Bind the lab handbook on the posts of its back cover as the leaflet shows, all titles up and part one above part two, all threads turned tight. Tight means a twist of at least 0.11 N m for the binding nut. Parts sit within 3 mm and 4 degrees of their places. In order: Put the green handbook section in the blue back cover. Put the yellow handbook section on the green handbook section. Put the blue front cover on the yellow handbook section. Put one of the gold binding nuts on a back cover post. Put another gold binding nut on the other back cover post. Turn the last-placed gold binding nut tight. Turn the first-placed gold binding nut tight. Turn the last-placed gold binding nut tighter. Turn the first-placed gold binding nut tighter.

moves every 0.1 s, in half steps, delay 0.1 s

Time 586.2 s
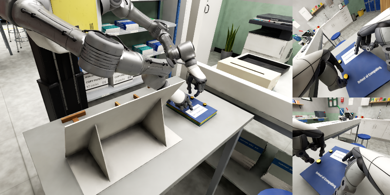C533 R550630438529585544581502442074t508488632i516608635m507547581r489543572e471544370 L569625457500600499436500577010t515471633i517435634m507453579r489456570e524571560

L499500498500488500500
L499500498500488500500
L499498498502488499500
L500498500502490499500
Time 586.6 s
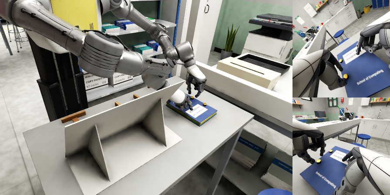C533 R550630438529585544581502442074t508488632i516608635m507547581r489543572e471544370 L569625456500600499429500570014t515471634i516429635m506453581r489456571e522574558

L500502500500494500500
L499504498
L499506498
hold
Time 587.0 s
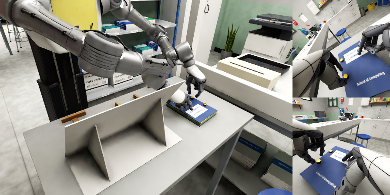C533 R550630438529585544581502442074t508488632i516608635m507547581r489543572e471544370 L569626457500600499426500567014t515471634i516429635m506453581r489456571e522575558

L499504498
L499504498
hold
hold
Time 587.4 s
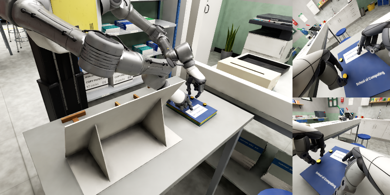C533 R550630438529585544581502442074t508488632i516608635m507547581r489543572e471544370 L569627456500600499426500567014t515471634i516429635m506453581r489456571e521576558

hold
hold
hold
hold
Ri496490501
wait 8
Ri495490502
hold
hold
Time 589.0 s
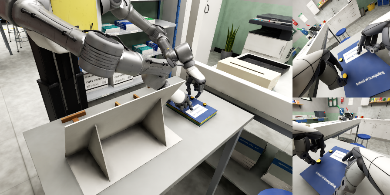C533 R550630438529585544581502442073t508488632i517608636m507547581r489543572e471544370 L569627456500600499426500567014t515471634i516429635m506453581r489456571e521576558

hold
Ri495491501
hold
Ri495492500
hold
Ri495493501
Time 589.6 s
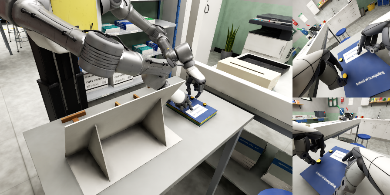C533 R550630438529585544581502442074t508488632i517608635m507547581r489543572e471544370 L569627456500600499426500567014t515471634i516429635m506453581r489456571e521576558

Ri495492501
Ri495491501
Ri495490501
hold
hold
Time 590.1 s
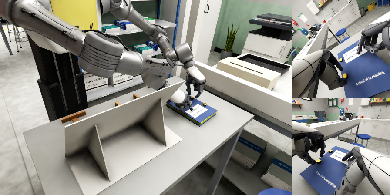C533 R550630438529585544581502442074t509488632i517608635m507547581r489543572e471544370 L569627456500600499426500567014t515471634i516429635m506453581r489456571e521576558

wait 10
L500504500499502498500
L499508498497504497500
L499510498497504497500
L499508498499506498500
L500508500500508500500i500499500
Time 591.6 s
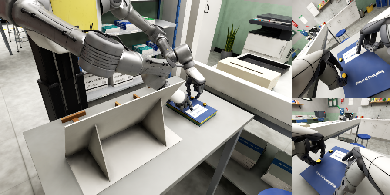C533 R550630438529585544581502442074t509488632i517608635m507547581r489543572e471544370 L569628456501600498427502569014t515471634i516429635m506453581r489456571e520577558

L500506500500508500500
L499504498500506500500
L499502498500504500500
hold
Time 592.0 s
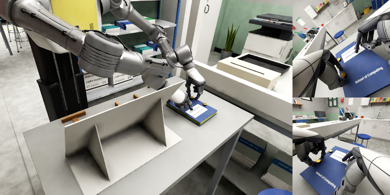C533 R550630438529585544581502442074t509488632i517608635m507547581r489543572e471544370 L569630456501600498431502573014t515471634i517428635m506453581r489456571e521576559

hold
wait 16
L500502500500502500500
L500502500500504500500
hold
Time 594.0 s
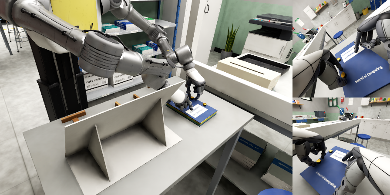C533 R550630438529585544581502442074t509488632i517608635m507547581r489543572e471544370 L569630456501600498432503573014t515471634i517428635m506453581r489456571e521575559

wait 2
Lt500499500i499499500
Lt501496500i500502500
L500502497t501495500i500503500
Lt501495500
L499502498t501495500i500504500
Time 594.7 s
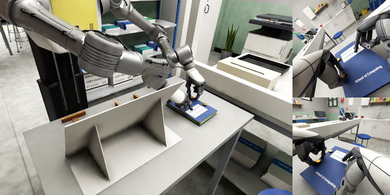C533 R550630438529585544581502442074t509488632i516608635m507547581r489543572e471544370 L569630456501600498433502574011t515469635i517430635m506453580r489456571e521575559

Lt501494499
Lt500498499i500504500
Li500504500
hold
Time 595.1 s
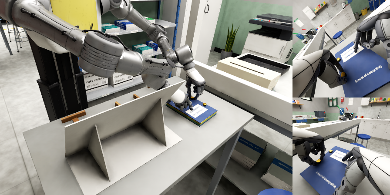C533 R550630438529585544581502442074t509488632i517608635m507547581r489543572e471544370 L569630457501600498433502574007t516467634i517434635m506453580r489456571e521575559

Lt500499500i500504500
Lt500499500i500501500
Lt501487496i502512496m500500498r500500498
Lt502475491i504523490m501500496r500500497
Lt504467486i506529485r500500497
Lt503469487m500500497r500500497
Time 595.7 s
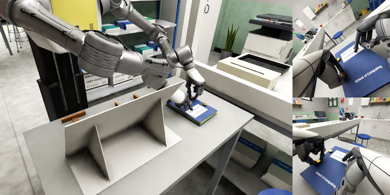C533 R550630438529585544581502442074t509488632i517608635m507547581r489543572e471544370 L569630456501600498433502574004t516466634i517437635m507453579r489456570e521575559

Lt503469487m500500497r500500497
Lt503469487m500500497r500500497
Lt503469487m500500497r500500497
Lt503469487m500500497r500499497
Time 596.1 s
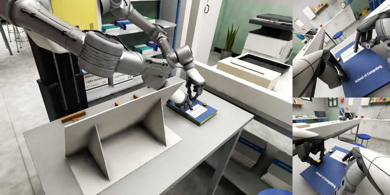C533 R550630438529585544581502442074t509488632i517608635m507547581r489543572e471544370 L569630456501600498433502574004t516465634i517438635m507453574r489456565e521575559

Lt503469487m500500497r500499497
Lt503469487m500500497r500499497
Lt503469487m500500497
Lt503469487m500500497r500499498
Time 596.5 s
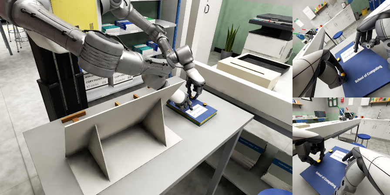C533 R550630438529585544581502442074t509488632i517608635m507547581r489543572e471544370 L569630456501600498433502574004t516465634i517438635m507452570r489455561e521575559

Lt503469487m500499497
Lt503469487r500499499
Lt503469487
Lt503469487
Lt503469487
Lt503469487
Lt503469487
L499500498500506500500t503469487
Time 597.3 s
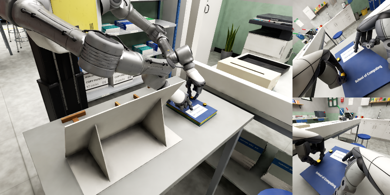C533 R550630438529585544581502442074t509488632i517608635m507547581r489543572e471544370 L569630456501600498433502574004t516465634i517438635m507451568r489454560e521575559

L499500498500512500500t503469487
L500500497500514500500t503469487
L500500500500514500500t503469487
L499500498499510498500t503469487
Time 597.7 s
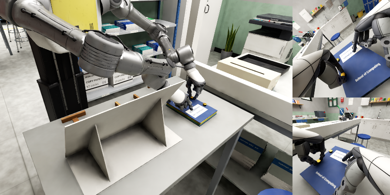C533 R550630438529585544581502442074t509488632i516608635m507547581r489543572e471544370 L569630456501600498439502579004t516465634i517438635m507451568r489454560e522573560

Lt503469487
Lt503469487
Lt503469487
Lt503469487
Lt503469487
Lt503469487
Lt503469487
Lt503469487
Lt503469487
Lt503469487
Lt503469487
Lt503469487
L500500497500506500500t503469487
L500500497500512500500t503469487
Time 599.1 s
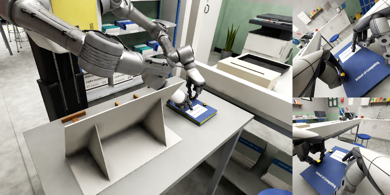C533 R550630438529585544581502442074t509488632i516608635m507547581r489543572e471544370 L569630456501600497441503581004t516465634i517438635m507451568r489454560e522572561

L500500497500516500500t503469487
L499500498500514500500t503469487
L499500498500510500500t503469487
Lt503469487
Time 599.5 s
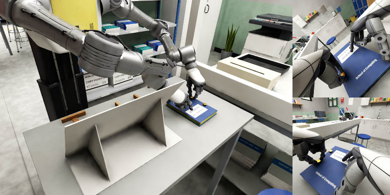C533 R550630438529585544581502442074t509488632i516608635m507547581r489543572e471544370 L569630456501600497449503586004t516465634i517437635m507451568r489454560e525568561

Lt503469487
Lt503469487
Lt503469487
Lt503469487
Lt503469487
Lt503469487
Lt503469487
Lt503469487
Lt503469487
Lt503469487
Lt503469487
L499500498500506500500t502469487
L499500498500512500500t502469487
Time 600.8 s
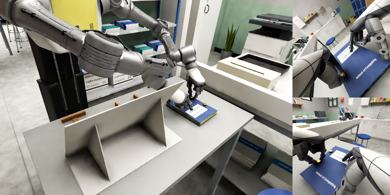C533 R550630438529585544581502442074t509488632i516608635m507547581r489543572e471544370 L569630456501600497450503587004t516465634i517437635m507451568r489454560e525568561

L499500498500514500500t502470487
L499500498500514500500t502470487
L499500498500510500500t502470487
Lt502470487
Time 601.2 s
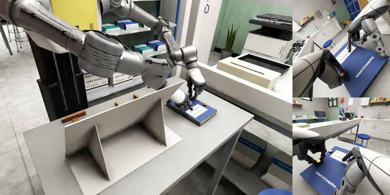C533 R550630438529585544581502442074t509488632i516608635m507547581r489543572e471544370 L569630456501600497459503591004t516464633i517437635m507451568r489454560e527564561

Lt502470487
Lt502470487i506529486
Lt502470487
Lt502470487
Lt502470487
Lt502470488
Lt502470488
Lt502470488
Lt502470487
Lt502470487
Lt502470487
Lt502470487
Lt502470487
Lt502470487
Lt502470488
Lt502470488
Lt502470488
Lt502470487
Lt502470487
Lt502470487
Lt502470487
Lt502470487
Lt502470488
Lt502470488
Lt502470488
Lt502470487
Lt502470487
Lt502470487
Lt502470487
Lt502470487
Lt502470488
Lt502470488
Lt502470488
Lt502470487
Lt502470487
Lt501470487
Lt500477491i504523490
Lt500492498i501508498
Lt500501500i499500500
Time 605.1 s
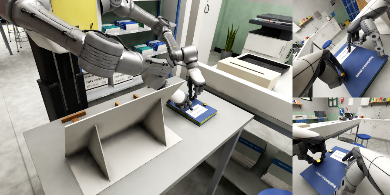C533 R550630438529585544581502442074t509488632i516608635m507547581r489543572e471544370 L569630456501600497459503591004t516465634i523438635m507451568r489454560e527564561

Li495498500
hold
Lt500500499i499499500
Lt500502500i499497500
Lt499504499i498496499
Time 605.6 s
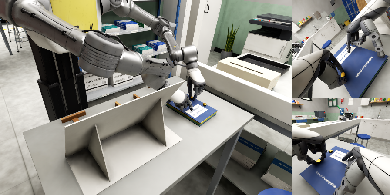C533 R550630438529585544581502442074t509488632i517608635m507547581r489543572e471544370 L569630456501600497459503591008t516467634i517435635m507451568r489454560e527564561

Lt499504500
Li500498500
Lt500500501m500500502r500501504
hold
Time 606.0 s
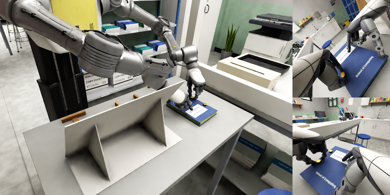C533 R550630438529585544581502442074t509488632i516608635m507547581r489543572e471544370 L569630456501600497459503591013t515471633i516431635m507451568r489454560e527564561

Lr500501503
Lt500499500m500500502
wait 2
Lm500501501
Lm500501501
hold
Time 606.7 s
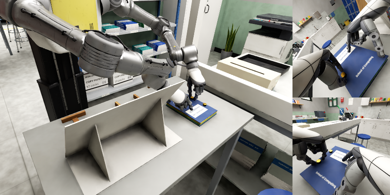C533 R550630438529585544581502442074t509488632i516608635m507547581r489543572e471544370 L569630456501600497459503591011t515470634i517431635m507453571r489455564e527564561

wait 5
Lt500499499
hold
hold
hold
Lt500499500
hold
Lt500500501
hold
Lt500501501
hold
Lt500502500
hold
Ri495489501
hold
Lt500502500
L499496498
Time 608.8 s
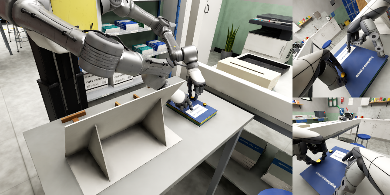C533 R550630438530585544581502442074t508488632i516608635m507547581r489543572e471544370 L569630456501600497459503591011t515469634i517431635m507453571r489455564e527564561

L499488498
L500482497m500500502r500501502
L499478498t500499500i499499500m500500505r500501504
L500484500r500501505
